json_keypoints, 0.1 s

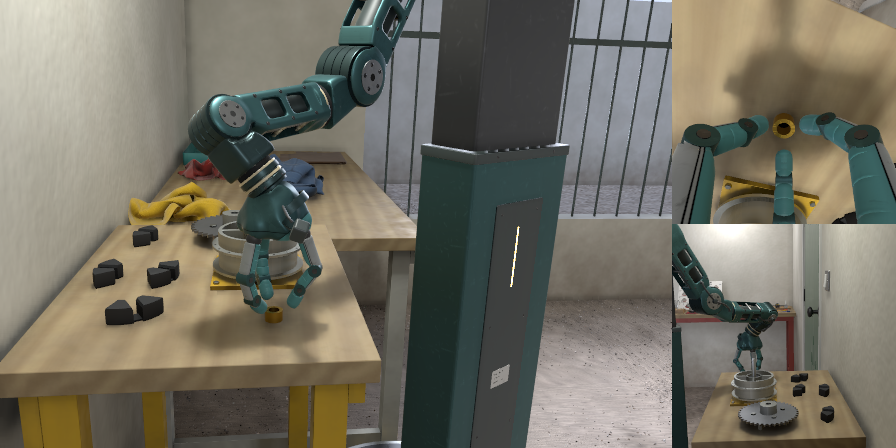R -53 369 35, 0 0 -100, 66 75 0, 37, tips 0 -26 152, 23 13 152, -23 13 152. Base. Camera -690 750 346, 77 -58 -27, -60 -80 3
{"arm": {"points": [-53.3, 369.3, 155.1, -71.4, 347.7, 35.1, -34.3, 390.3, 35.2], "thumb": [0.0, -26.3, 152.3], "index": [23.1, 13.3, 152.4], "middle": [-23.2, 13.4, 152.4]}, "base": [0.0, 0.0, 0.000]}

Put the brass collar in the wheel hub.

{"arm": {"points": [-53.2, 369.2, 141.0, -70.4, 349.0, 21.0, -35.3, 389.3, 21.0], "thumb": [0.0, -24.3, 152.3], "index": [21.1, 12.3, 152.4], "middle": [-21.2, 12.4, 152.4]}}
